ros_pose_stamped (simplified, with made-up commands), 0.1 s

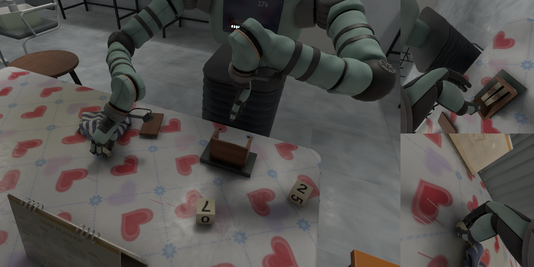R 607 -262 17, -5 -24 -97, 98 -19 0, 9, tips 13 28 105, 18 50 105, 4 49 106. L 448 63 145, 41 -11 -91, 91 7 40, 37, tips 13 -15 105, 18 -64 106, 3 -64 105. Base. Camera 963 171 530, -70 -28 -66, -39 92 3
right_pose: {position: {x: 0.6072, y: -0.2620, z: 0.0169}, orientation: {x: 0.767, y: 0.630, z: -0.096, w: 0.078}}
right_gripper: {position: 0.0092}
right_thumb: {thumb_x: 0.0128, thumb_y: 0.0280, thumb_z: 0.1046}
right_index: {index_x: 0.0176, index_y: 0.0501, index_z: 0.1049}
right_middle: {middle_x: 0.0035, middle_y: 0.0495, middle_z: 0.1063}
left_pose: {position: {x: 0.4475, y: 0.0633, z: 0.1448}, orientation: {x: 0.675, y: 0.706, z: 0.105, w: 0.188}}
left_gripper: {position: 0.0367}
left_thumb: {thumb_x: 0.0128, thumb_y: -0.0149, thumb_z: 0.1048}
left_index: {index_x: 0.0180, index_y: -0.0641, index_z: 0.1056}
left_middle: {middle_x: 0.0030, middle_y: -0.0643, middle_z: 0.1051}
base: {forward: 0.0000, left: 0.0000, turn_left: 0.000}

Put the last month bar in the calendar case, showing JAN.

right_pose: {position: {x: 0.6108, y: -0.2391, z: 0.0313}, orientation: {x: 0.766, y: 0.633, z: -0.091, w: 0.069}}
right_gripper: {position: 0.0000}
right_thumb: {thumb_x: 0.0135, thumb_y: 0.0410, thumb_z: 0.1007}
right_index: {index_x: 0.0171, index_y: 0.0433, index_z: 0.1024}
right_middle: {middle_x: 0.0035, middle_y: 0.0436, middle_z: 0.1039}
left_pose: {position: {x: 0.4661, y: 0.0497, z: 0.1682}, orientation: {x: 0.652, y: 0.708, z: 0.008, w: 0.270}}
left_gripper: {position: 0.0442}
left_thumb: {thumb_x: 0.0128, thumb_y: -0.0108, thumb_z: 0.1047}
left_index: {index_x: 0.0180, index_y: -0.0674, index_z: 0.1055}
left_middle: {middle_x: 0.0031, middle_y: -0.0678, middle_z: 0.1050}
base: {forward: -0.0001, left: 0.0000, turn_left: 0.000}
